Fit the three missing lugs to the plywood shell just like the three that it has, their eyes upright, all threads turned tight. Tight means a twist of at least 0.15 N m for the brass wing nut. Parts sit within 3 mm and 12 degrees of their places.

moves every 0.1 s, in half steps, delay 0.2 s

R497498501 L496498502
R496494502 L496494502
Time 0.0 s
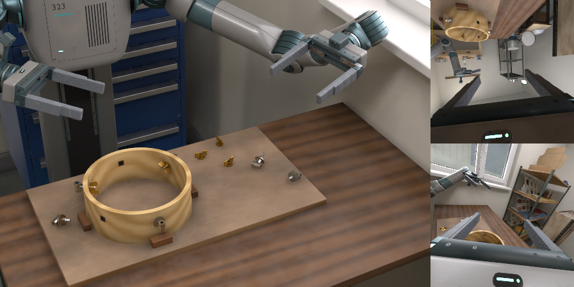C535 R438701577596517479481487403128e344768605 L546701596428519433569508428128e556735701

R496484502e502488501 L497484501e499484495
R496470502e502472501 L497468501e499468495
R497452501e502456501 L497452501e499452495
R496438502e502442497 L496438502e500442493
R496432502e501436494 L496432502e498438492
R496432502e501436494 L496430502e498436492
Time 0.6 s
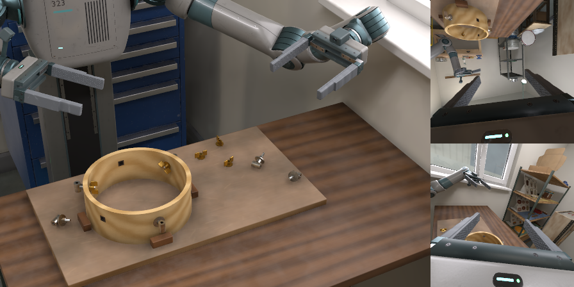C535 R438696577596517479481487403128e345761605 L546696596428519433569508428128e556729701

R497438501e501440498 L496436502e500440493
R497440501e502444501 L496440502e499442495
R497440501e502444501 L496440502e499442495
R496442502e502446501 L497442501e499442495
R496444502e502448501 L497444501e499444495
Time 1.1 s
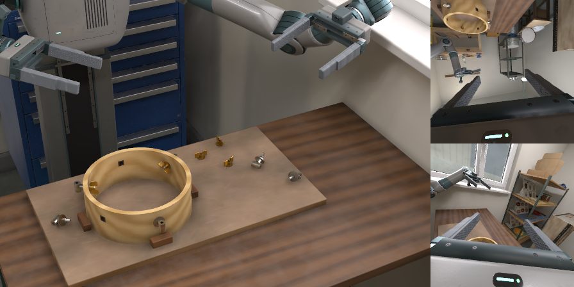C535 R438683577596517479481487403128e345749604 L546683596428519433569508428128e556716700

R496446502e502450501 L497444501e499446495
R497448501e501450503 L496446502e499448495
R497446501e501448503 L496444502e499446495
R497450501e499452506 L496450502e498448496
R496460502e499460509 L496460502e497454498
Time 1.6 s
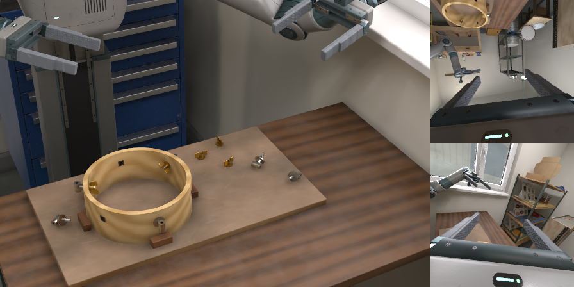C535 R438672577596517479481487403128e345738604 L546672596428519433569508428128e556705700

R496476502e499476509 L496476502
hold
hold
hold
R492508498502500504460 L488502500496502495460
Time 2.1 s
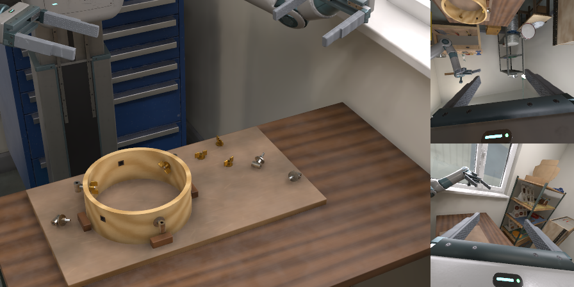C535 R438666577596517479481487403128e344733606 L546666596428519433569508428128e556700701

R484522495505502508460 L477512500488504488460
R473548491511502516460 L459526498478510475460
R463572487516504524460 L444536496466516463460
R457594486519506530460 L433544494458522453460
R455606485520508533475e451500508 L429550494451524449461
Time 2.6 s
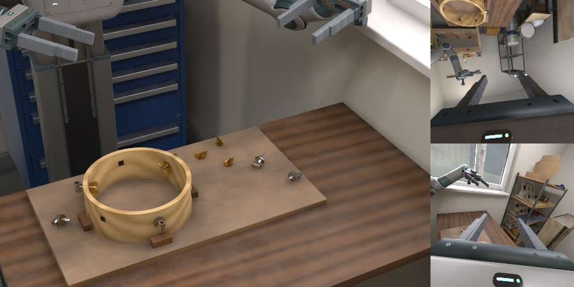C535 R436671576595523479481489402072e340733606 L543669596428520434567497426086e555703701

R457612486520508536500e457502509 L426554495450526448500
R461614488520508536500e464502509 L426554495448526450500
R464614490520510536500e469500509 L426554495448528450500
R466616494520510536500e473502509 L427554493448528450500
R468616495519512537500e479502508 L427554493447530452500
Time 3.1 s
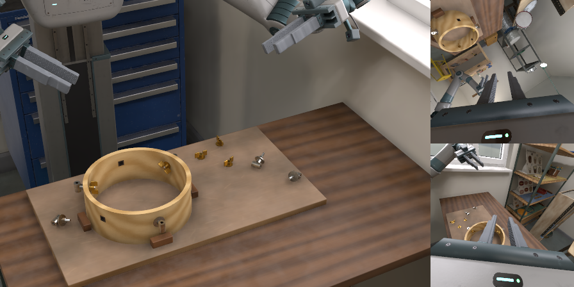C535 R428693572586547479478498403032e331733608 L529680594425525439545451425032e550713699

R473616495519512537500e484502507 L427554493447530452500
R474614496518514536500e491504506 L427554493446532453500
R476616497518514536500e480494502 L429554494445532455500
R478616498516514535500e473488498 L430556492445532455500
R479616496516514535500 L430556492444532457500
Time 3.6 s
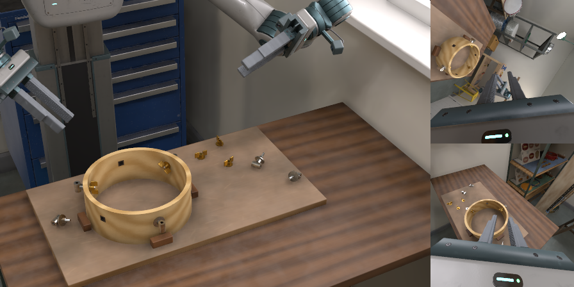C535 R422717571569569481469504405032e327734610 L514691592422529445508417445032e543721695

R480614497514514534500e490490494 L428556491444534457500
R482614496514516534500e492486490 L429556494445534460500
R483612497513516536500e502488489 L430556492445534460500
R484612495511516535500e512494491 L430556495444534461500
R486608496511516535500e517490487 L431556493445534464500
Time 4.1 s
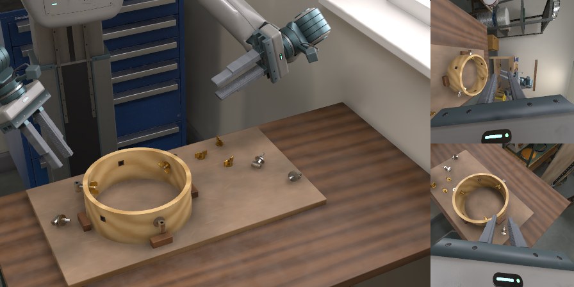C535 R419741570548586483458506409032e323732609 L500703590419533451471406483032e536728692

R489602495509516531500e521490485 L438552495448534466500
R491582495508514526500 L447544496458526472500
R493558496505510519500 L459534498471518482500
R496532500 L474520501485510491500
hold
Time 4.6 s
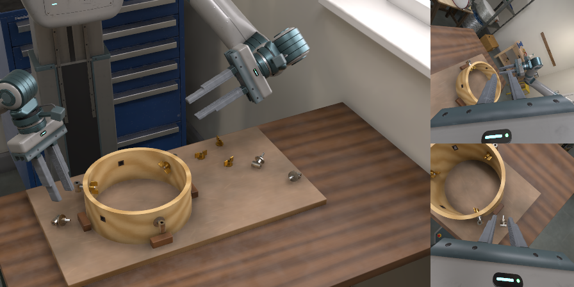C535 R416762568526596486448502415032e327731607 L488715588417536457451416524032e529734689

hold
hold
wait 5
R500496504 L497496505
hold
hold
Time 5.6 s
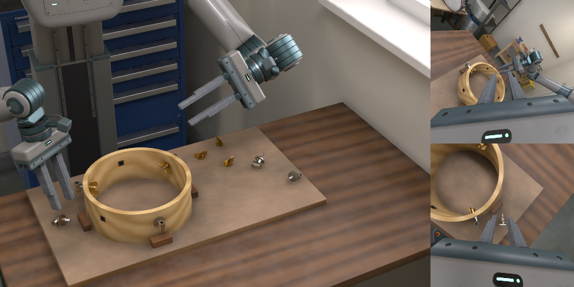C535 R416765568522596486447500415032e327731607 L485716588417537458449419529032e528734689

hold
hold
R499524497495488492488
R499548495491476488500
R500564493491474488500
R505560491495482490500
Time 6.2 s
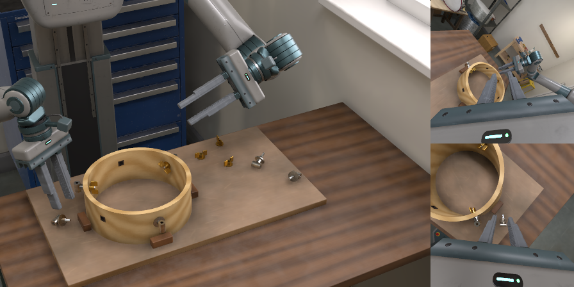C535 R416766568524596486449500414020e325732608 L485716588417537458449419529032e528734689

R509546494
R509530496
R505516499
R502504501498500499480
R499500502
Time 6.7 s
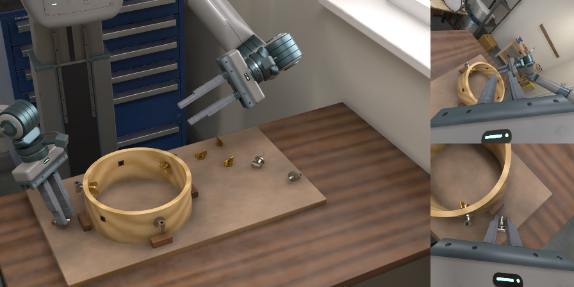C535 R417777566531594486458500409020e322735612 L485716588417537458449419529032e528734689

hold
hold
R499496502 L499498502498500499500
R499486502500502500500 L496500507497502498500
R499472502499508497500 L491506511494504494500
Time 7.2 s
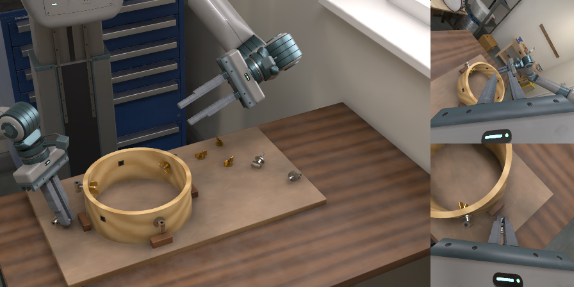C535 R418777566531594486458500409008e322735612 L485716588417537458449419529032e528734689

R501440503500524488500 L481516516488506488500
R504412505503542480500 L470528519484510483500
R508390507504556474500 L458536519480512479500
R514380508505562468500e517512506 L453540516480514479500
R528380512506564466500e536520506 L451540515480514479500
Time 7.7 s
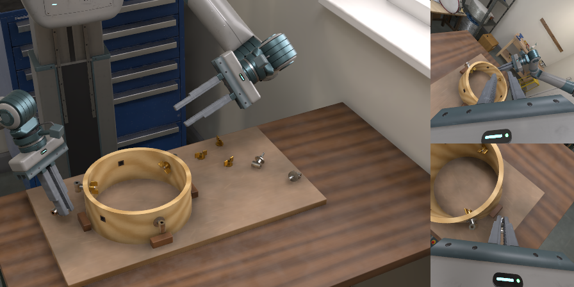C535 R418765567536591480442505419008e321735612 L481720591418540459444426538032e528737691

R543384514508562463500 L457540513481514481500
R561394519509562461500 L462532512485510486500
R577406523511562460500e575512492 L473522507
R593420528513560456500e581514493 L482512506
R601434531514558454500e577508493
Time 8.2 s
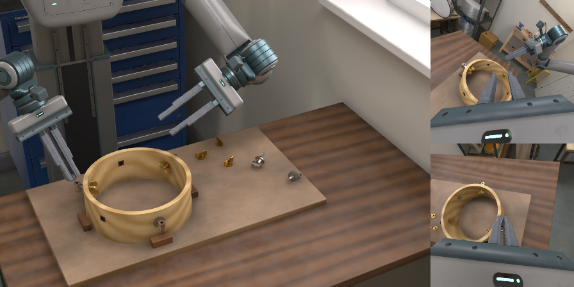C535 R427743570547582467417528452008e332739613 L473728593420545460440438551032e524740693

R608446535515554453500e588518505
R613456538516554451500e587518511
R614468539517550452500e594530527
R608476538517546452500
R586484531515536460500
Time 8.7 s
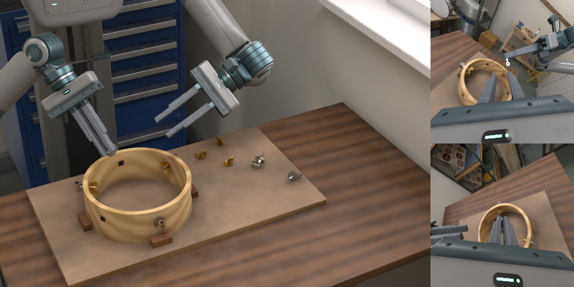C535 R449732576556570455419558490008e349742613 L472729593420545460440439551032e524741693

R560490525509526470500
R533494515506514483500
hold
hold
hold
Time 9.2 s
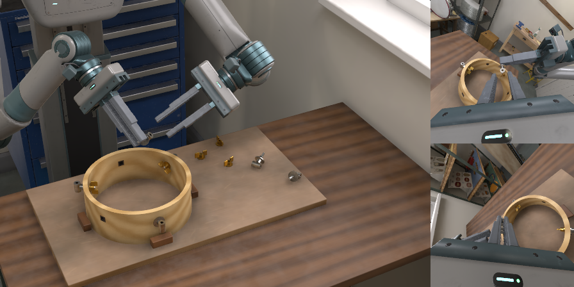C535 R462730581560562449432573509008e361748622 L472729593420545460440439551032e524741693

R497498501498500499500
hold
hold
hold
hold
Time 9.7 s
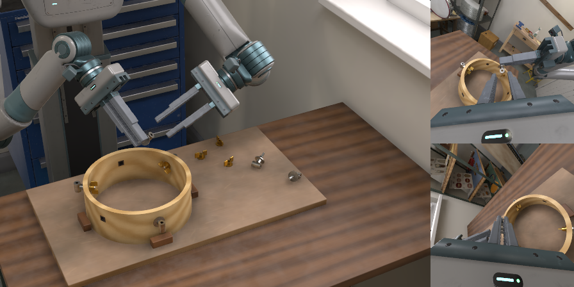C535 R462730581560561449433573508008e361749622 L472729593420545460440439551032e524741693

R499498502
L497498501
hold
L496498500
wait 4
L482508496499502497500
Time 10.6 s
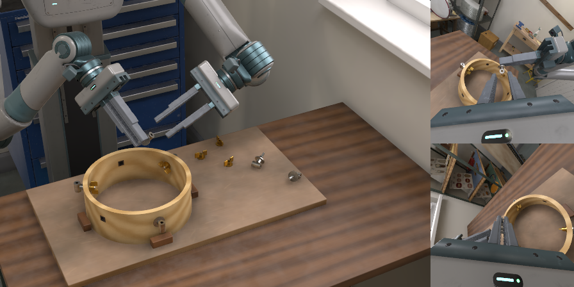C535 R462730581560561449433573508008e361749622 L472729593420545460440439551032e524741693

L466518491
L455526485498504499500
L455524485
L465518488
L476510493
L486504496
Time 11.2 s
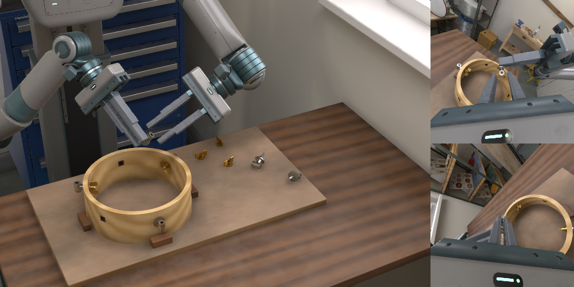C535 R462730581560561449433573509008e361749622 L465733590420545461440439553032e520743691

L494500499500500500468
hold
hold
hold
R497498501500500500517
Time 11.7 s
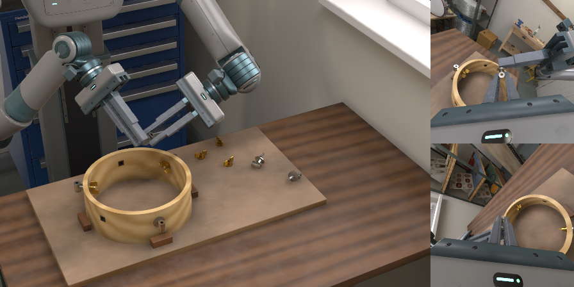C535 R462730581560561449433573508008e361749622 L463734589420545462441439553015e519743690

hold
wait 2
R498496503
R493490508e496492488
R485482517499500502528e484482476
R471468529497492505500e463458449
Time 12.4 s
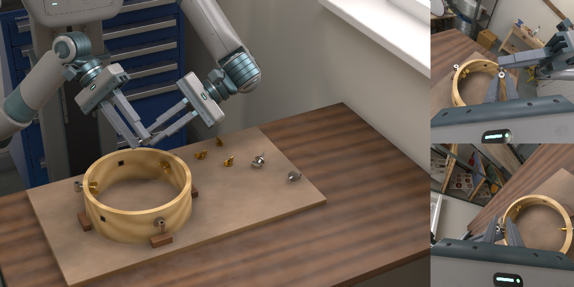C535 R462730581560561449433573509025e361748622 L463734589420545461440439553015e519743690

R460458546494482510500e443432424 L499498502
R466462571490464520500e442418414 L508498502
R483476593485448528500e463424426 L523498500498502496500
R508502603480436532500e485444451 L545504492493508489500
R529526606479432531500e499466471 L563512482486518477500
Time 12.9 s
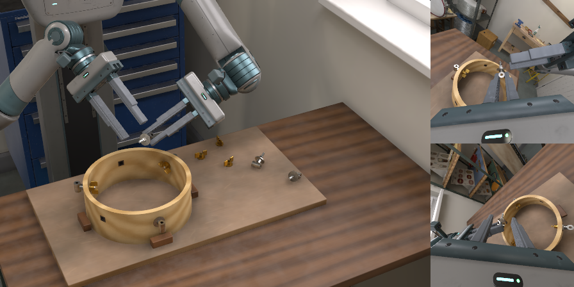C535 R456724589562563453428569498053e353737609 L464734589420545461440439553015e519743690

R542544605476428528500 L572520474481526470500
R546554601477428523500 L575526469480532464500
R549560597476426520500 L575528466480534464500
R551564594476426516500 L573530465480536464500
R553566590475426510500 L571532464480538464500
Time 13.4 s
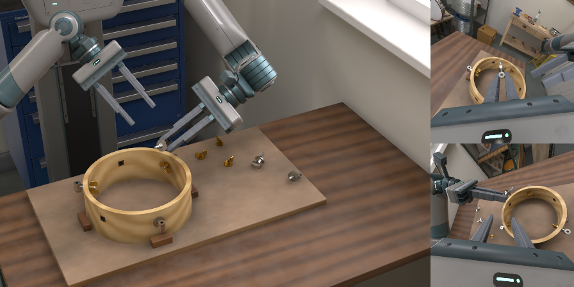C535 R463730609566570473427549452053e353732605 L477738585423555468441456567015e525733683

R556566588474426508500 L570536465481540465500
R558568586474426505500 L569540467480542467500
R560568583472426500500 L569544472481544470500
R562570580473426495500e517508506 L566552479483544471500
R564570576472426492500e522508506 L558558489484546472500
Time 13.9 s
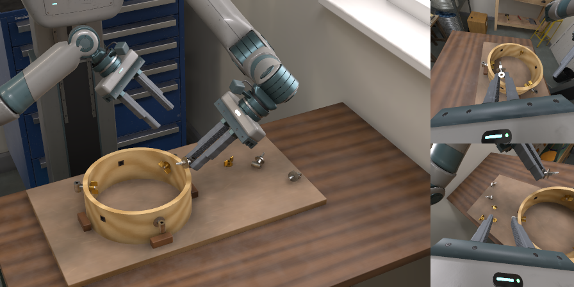C535 R474744627569572494459532414053e356732605 L492745577430568481455479587015e527719671

R569570572472426488500 L547566503484546472500
R572568567470428484500 L536570517485548475500
R573568561472430481500 L521572531486548477500
R573564554473436479500 L508568537488546481500
R562556540480454483500 L496556533492538486500
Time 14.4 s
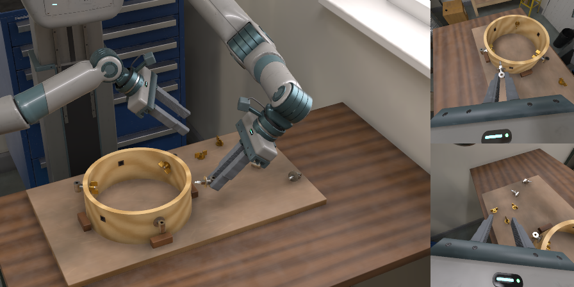C535 R487759641571569516509514401053e362732606 L503758576439579494484495599015e525712663

R546544528487472487500 L492542525495528490500
R527526517 L492522514
R511512509498494496500 L493508508
L495500504
hold
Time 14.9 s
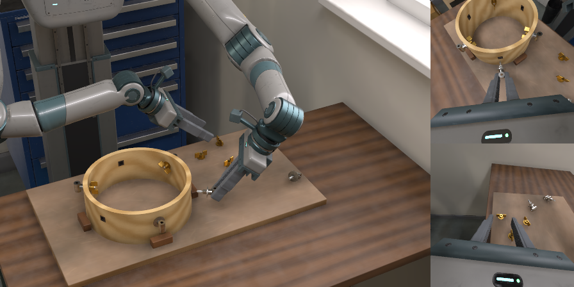C535 R498769648571565527535501406053e369732607 L503768581446584503506500600015e523714663

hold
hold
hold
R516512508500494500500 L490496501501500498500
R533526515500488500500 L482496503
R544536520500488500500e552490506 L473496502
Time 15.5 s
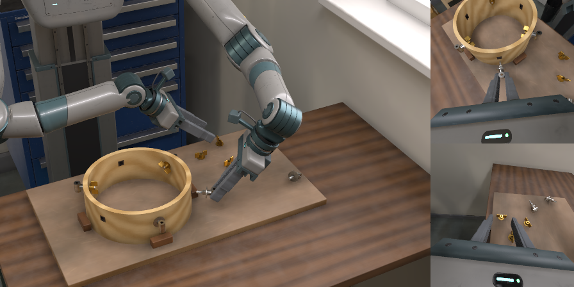C535 R499770648571565528536500407053e369732607 L502769581446584503506500600015e523714663

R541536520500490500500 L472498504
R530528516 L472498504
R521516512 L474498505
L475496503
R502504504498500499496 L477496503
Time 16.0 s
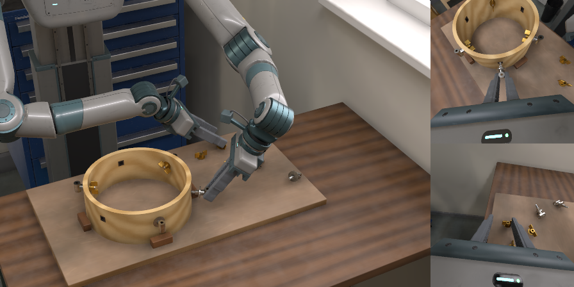C535 R507776652569565533542501409053e378732609 L498769582446584504506500600015e522716664

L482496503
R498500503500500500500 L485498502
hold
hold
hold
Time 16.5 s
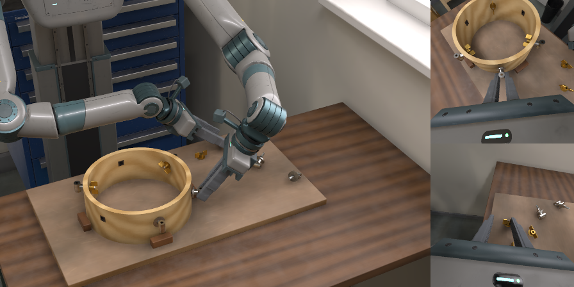C535 R507777652569565532542500409049e378732609 L494769582446584504506500600015e522717664

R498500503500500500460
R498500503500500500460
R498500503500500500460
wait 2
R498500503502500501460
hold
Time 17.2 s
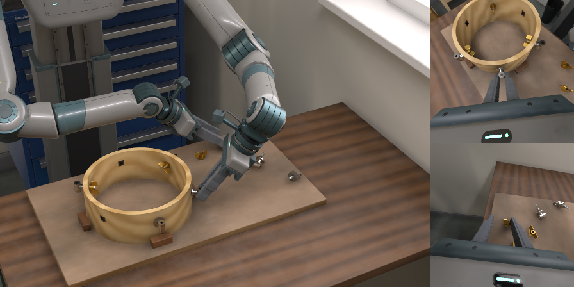C535 R507777652569565532542499409026e378732610 L494769582446584504506500600015e522717664

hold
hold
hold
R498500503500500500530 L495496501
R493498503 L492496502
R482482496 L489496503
